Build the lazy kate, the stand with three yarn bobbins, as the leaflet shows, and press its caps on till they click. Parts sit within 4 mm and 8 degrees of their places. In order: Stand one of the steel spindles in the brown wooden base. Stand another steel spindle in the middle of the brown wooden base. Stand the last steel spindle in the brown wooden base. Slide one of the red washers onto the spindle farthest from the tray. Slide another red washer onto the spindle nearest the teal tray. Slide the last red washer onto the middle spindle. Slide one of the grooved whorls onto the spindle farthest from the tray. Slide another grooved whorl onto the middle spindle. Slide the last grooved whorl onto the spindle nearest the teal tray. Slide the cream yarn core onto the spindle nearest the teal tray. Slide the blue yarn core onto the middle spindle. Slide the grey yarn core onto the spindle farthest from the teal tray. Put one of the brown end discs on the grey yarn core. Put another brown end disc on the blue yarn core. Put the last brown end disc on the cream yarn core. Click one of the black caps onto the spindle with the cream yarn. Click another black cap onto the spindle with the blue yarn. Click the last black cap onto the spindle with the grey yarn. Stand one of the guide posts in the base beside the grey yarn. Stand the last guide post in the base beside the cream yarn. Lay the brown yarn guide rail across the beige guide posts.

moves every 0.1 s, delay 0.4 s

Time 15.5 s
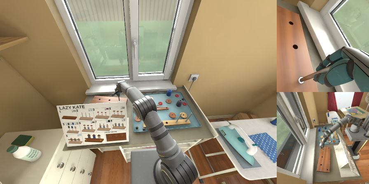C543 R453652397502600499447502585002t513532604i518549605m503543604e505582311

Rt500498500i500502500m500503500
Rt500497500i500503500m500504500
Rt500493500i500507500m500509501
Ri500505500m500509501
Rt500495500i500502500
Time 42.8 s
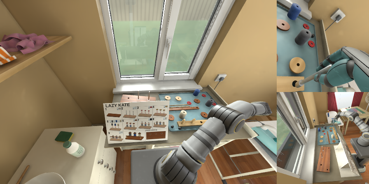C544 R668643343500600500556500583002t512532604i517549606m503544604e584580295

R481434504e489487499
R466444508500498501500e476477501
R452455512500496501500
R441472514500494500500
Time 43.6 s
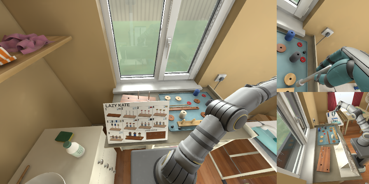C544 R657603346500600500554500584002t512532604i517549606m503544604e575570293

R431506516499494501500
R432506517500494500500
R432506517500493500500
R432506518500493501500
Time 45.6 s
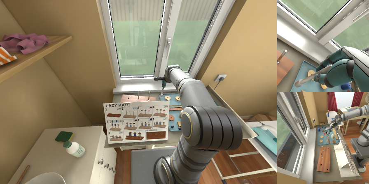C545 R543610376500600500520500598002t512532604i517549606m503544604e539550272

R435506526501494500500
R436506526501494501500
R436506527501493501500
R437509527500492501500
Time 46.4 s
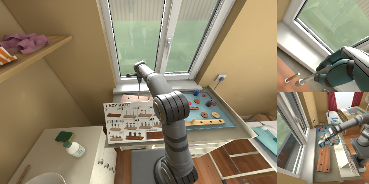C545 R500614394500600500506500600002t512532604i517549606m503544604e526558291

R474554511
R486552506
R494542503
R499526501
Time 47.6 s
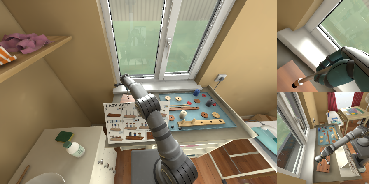C545 R475641403500600500498500600003t512532604i518548605m503545604e511578307

hold
hold
hold
hold
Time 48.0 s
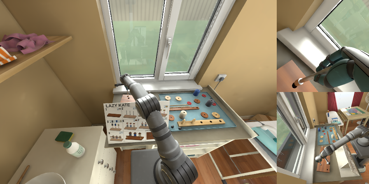C545 R475641403500600500498500600003t512532604i518548605m503545604e511578307

R501502499
R501504499
R502506499
R502506499501500500500
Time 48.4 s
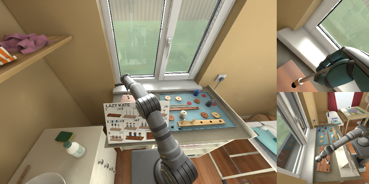C545 R476641403500600500498500600003t512532604i518548605m503545604e511578307

R502506500
R501506499
R501507499501500500500
R501507499
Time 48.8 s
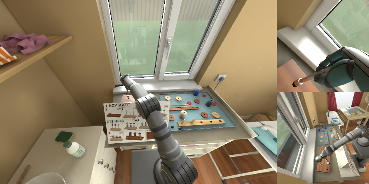C545 R476643403500600500498500600003t512532604i518548605m503545604e511578307

R502506500
R502506500501500500500
R502507500
R501507500
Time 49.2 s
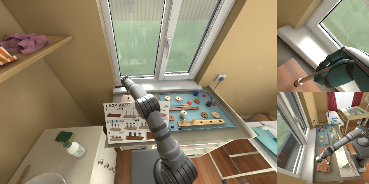C545 R476645403500600501498499600003t512532604i518548605m503545604e511578307

R501507500
R501506500
R501506500
R501506500t503507499i499495499m500499500
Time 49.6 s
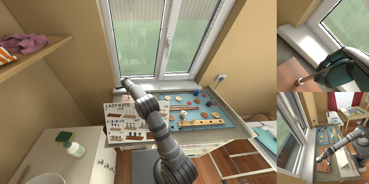C545 R476648403501600502498498600003t512532604i518548605m503545604e510579307

R501507500
R501507500
R501507499
R501506499
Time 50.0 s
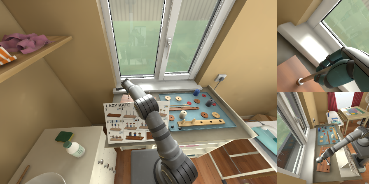C545 R476650403501600502498498600003t512532604i518548605m503545604e510580307

R501505500
R501504500
R501503500
R501499500
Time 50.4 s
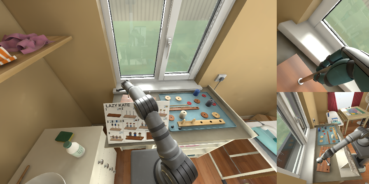C545 R476653403501600502498498600003t513532605i517550606m503545604e509580308

Rt500506498
hold
hold
hold
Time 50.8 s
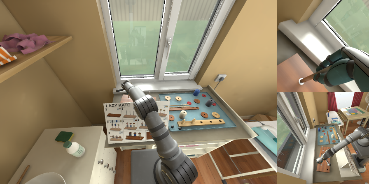C545 R476654403500600502498498600002t513532605i517549606m503545604e509581308

hold
Rt501504499i500496499
Rt500501500i500499500
Rt500499500i500501500m500501500
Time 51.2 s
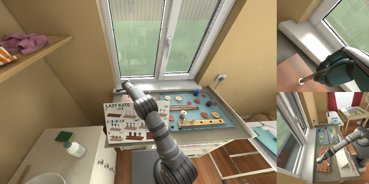C545 R476654403501600502498498600002t513532605i517549606m503545605e509581308

Rt500498500i500502500m500502500
Rt500498500i500502500m500503500
Rt500497500i500503500m500503500
Rt500493499i500507499m500508500
Ri500505499m500508500
Ri500502500
Rt500497500m500503501
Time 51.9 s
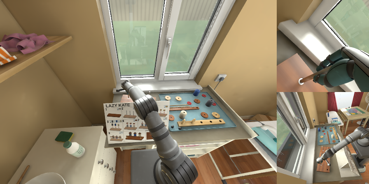C545 R476653403501600502498498600006t513530605i518551606m503546605e509581308

Ri500499500
hold
hold
R501492500
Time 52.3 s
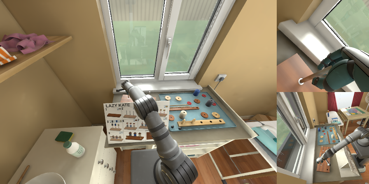C545 R476653403501600502498498600019t513524604i518557605m503554604e509581308

R501483500
R501471500
R501465500
R501465500
R501471500
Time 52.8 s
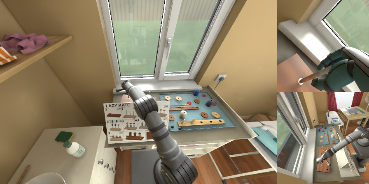C545 R476652403501600502498498600021t512522604i518556605m503555605e509581308

R501481500
hold
R501496500
hold
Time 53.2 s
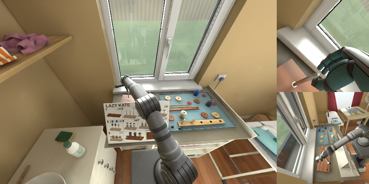C545 R476642403500600502498498600021t512522604i518556605m503555605e511577306

hold
hold
Ri500502500
Rt500493501i499510502m501494495
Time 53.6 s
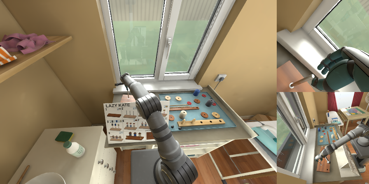C545 R476638403501600502498498600021t512522604i518556605m503555605e511576306

Rt500481502i498522502m501482480
Rt500472500i496526500m502481465
Rt500473498i496524497m501489465
Ri498514497m501499478
Ri499507498m501500490
Rm500500496
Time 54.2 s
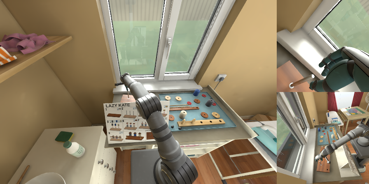C545 R476638403501600502498498600032t512512606i516570608m504543594e511576306

hold
R501493500
R501480500
R505471500500501500500t500508500i499495501
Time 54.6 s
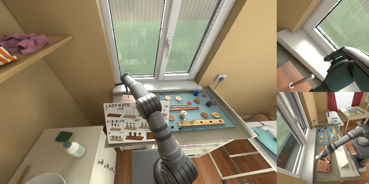C545 R476638403501600502498498600060t512491604i513589604m505537565e511576306

R514470499501503501500t500512497i499490497
R526479498501507502500t500515490i499488493
R538491497502510503500t500513487i500490489
R550502496503514503500t500507493i500493492
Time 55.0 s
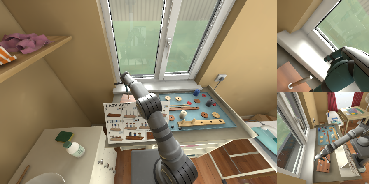C545 R476635403501600502498498600060t512490603i513588604m505537563e512576306

R560509496504517504500t500503499i500497499m500500498
R567511495504519505500t500500499i500499498m500500499
R570512495504520505500t500500499i500501500
R571513495504520505500t500502500i500498499m500500499
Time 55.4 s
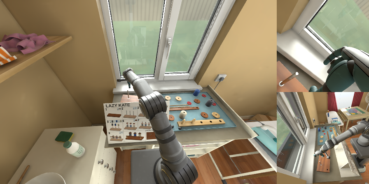C545 R485629402499600504506496600035t513507594i513573597m505537563e515571303

R571513494504520505500t500503500i500496499m500500497
R571513494504520505500t500500498i500499497m500500501
R571513494504520505500t500501499i501500500m500500501
R571513495504520505500t500503498i500499500m500500499
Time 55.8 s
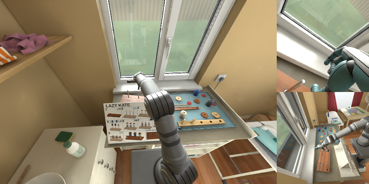C545 R506633401494599510528492596033t513509593i512571595m505537562e519565298

R570513495504520505500t500499500i500501500m500500501
R570513495504520505500t500501499i500498498m500499500
R570513494504520505500t500501500i500498499m500500498
R570513494505520505500m500500497
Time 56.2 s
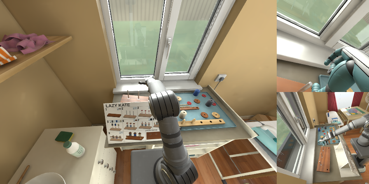C545 R529637400491598516549490586031t513510592i513570594m505537562e522562296

R571513494505520504500t500498499i500502498m500500501
R570513495505520504500m500500503
R570513495504520505500
R570513495504520505500
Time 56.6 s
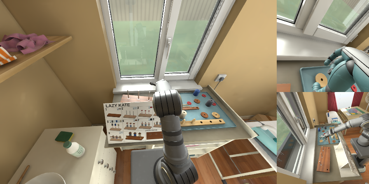C545 R552641398490597523568490572028t513512592i513568593m505537560e526563299

R570514494504520505500
R570513494505520505500
R569513495505520505500
R568513495505520505500
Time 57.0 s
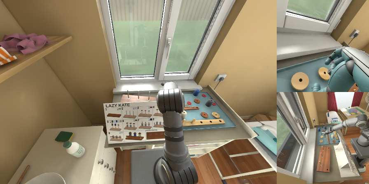C545 R576646397490595530584491554031t513510591i513570591m505537562e531566303

R565513495504520505500
R558515495504519504500
R547516496504518504500
R537524497503514503500
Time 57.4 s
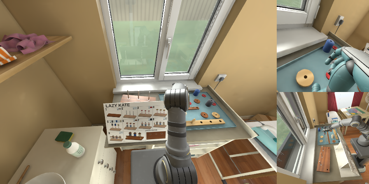C545 R599650396492593537594495533031t513509591i513570591m505537562e539571309

R531534497
R524541498
R516542499501501500500
R507533499
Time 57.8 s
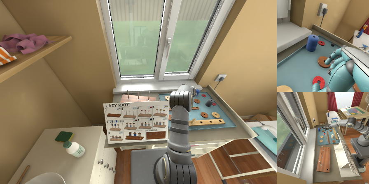C545 R617655394496591542599499512031t513509591i513570591m505537562e548579315

R502519499
hold
hold
R500500500
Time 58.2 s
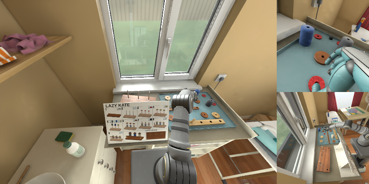C545 R625668394497590543600500507031t513509591i513570591m505537562e553588319

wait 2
R500502500
R500504500
R500506500
R500507500
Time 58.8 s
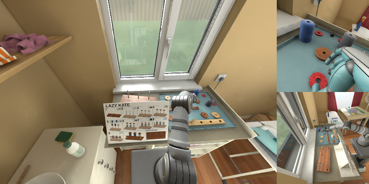C545 R625672394497590544600500507031t513509591i513570591m505537562e554591320

R500507500
R500507500
R500507500
R500507500
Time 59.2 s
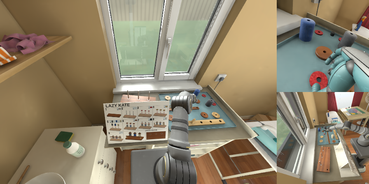C545 R625673394497590544600500507031t513509591i513570591m505537562e554592320

R500507500
R500507500
R500507499
R500507499
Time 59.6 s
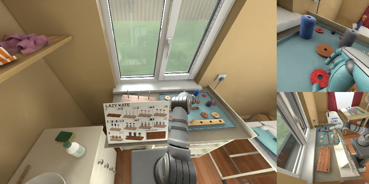C545 R625676394497590544600500507031t513509591i513570591m505537562e554594321

R500506499
hold
R500500500
hold
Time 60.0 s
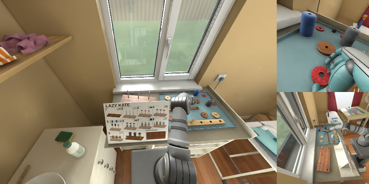C545 R625678394497590544600500507031t513509591i513570591m505537562e555595321

hold
hold
Rt499499500
hold
Rt500503500i500496500
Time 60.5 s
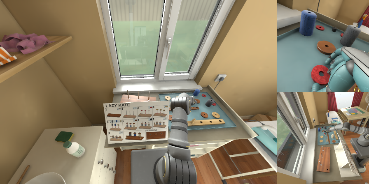C545 R625679393497590544600500507031t513509591i513570591m505537562e555596321

Rt500505500i500495500
hold
Rt501505500i501495500
Rt501504500i501495500
Ri501495500
Rt500498500i500499500
Rt499500499i500498499m500500499
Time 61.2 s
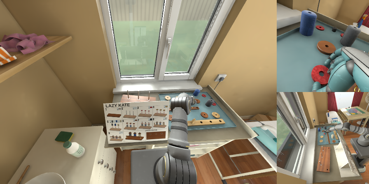C545 R625679393497590544600500507026t513513591i513566591m505537562e555596321

Rt499502499i500497499m500500497
Rt500504499i501496499
Rt500504499m500500497
Rm500500497
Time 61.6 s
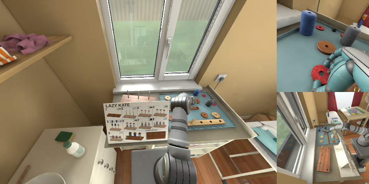C545 R625679393497590544600500507022t514515591i514562592m505537562e555596321

Ri500496499
Rm500500497
Rt501503499
hold
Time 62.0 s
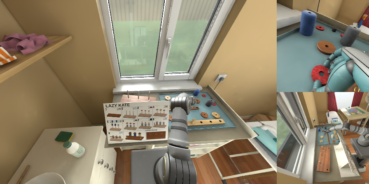C545 R625679393497590544600500507022t513515590i514562591m505537559e555596321

Rm500501498
hold
R500501500
hold
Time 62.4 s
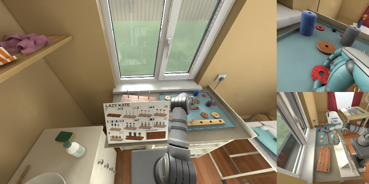C545 R625679393497590544600500507022t514515591i514562591m505537556e555596321

hold
R499489500
R499475500
R499456501
R498445500t499503499
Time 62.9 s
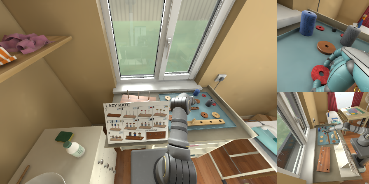C545 R625679393497590544600500507022t514515591i514562591m505538554e555596321

R492441501t499501500i500497500m500499501
R483443501500499500500m500499502
R472455502500493500500
R463467503500487500500m500500502
